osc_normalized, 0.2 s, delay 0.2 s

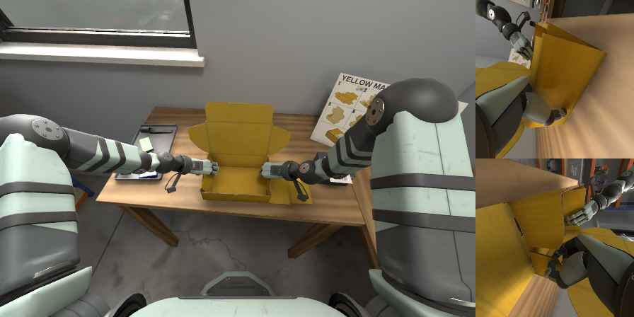R 512 -118 52, 59 -3 -80, 6 100 0, 0, tips 15 32 90, 16 44 92, 5 38 53, -8 36 47. L 526 114 29, 43 -13 -90, 2 99 -14, 18, tips 11 -25 103, 18 -56 105, 3 -56 105, -10 -56 102. Base. Head 0 52. Camera 130 0 623, 62 0 -78, 0 -100 0

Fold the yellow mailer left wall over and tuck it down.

[0.000, 0.000, 0.000, 0.000, 0.000, 0.000, 1.00, 0.000, 0.000, 0.000, 0.000, 0.000, 0.000, 0.000, 0.000, 0.000, 0.000, 0.000, 0.000, -0.034, 0.005, -0.044, -0.018, 0.151, -0.032, 0.99, 0.000, 0.012, 0.009, 0.003, -0.008, 0.001, 0.000, 0.000, 0.000, -0.002, -0.002, 0.006, 0.000, 0.000, 0.000, 0.000, 0.000]
